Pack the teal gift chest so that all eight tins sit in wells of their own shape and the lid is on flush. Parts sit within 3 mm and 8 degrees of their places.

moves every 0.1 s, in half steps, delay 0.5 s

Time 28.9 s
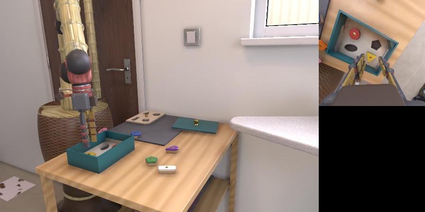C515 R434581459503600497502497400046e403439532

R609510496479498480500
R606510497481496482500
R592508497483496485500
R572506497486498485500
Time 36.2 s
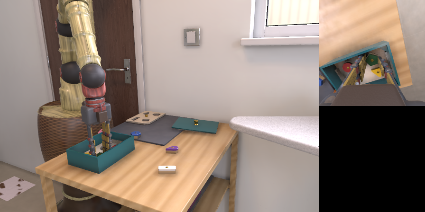C515 R443597455500600500427500431038e412449516

hold
hold
R500468502
R499438504
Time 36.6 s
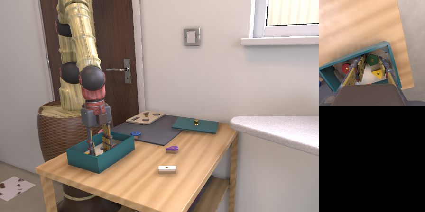C515 R443598455500600500427500431045e412450516

R498410512498506500500
R493408527498512498500
R487428550495522495500
R481456570495530493500
R479480581495536493500
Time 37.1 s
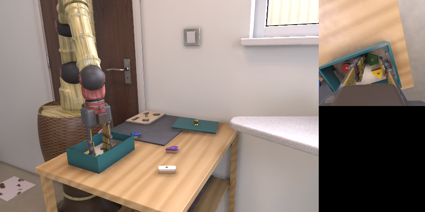C515 R443597455500600501427501431045e412449517

R481490580496536491500
R479498580496536491500
R479500580496536489500
R477502579496536489500
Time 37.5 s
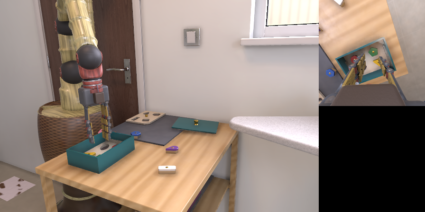C515 R442580459502600498422500437045e405440530

R477502579498536489500
R479504580498536487500
R479504580498534487500
R477504579498534487500
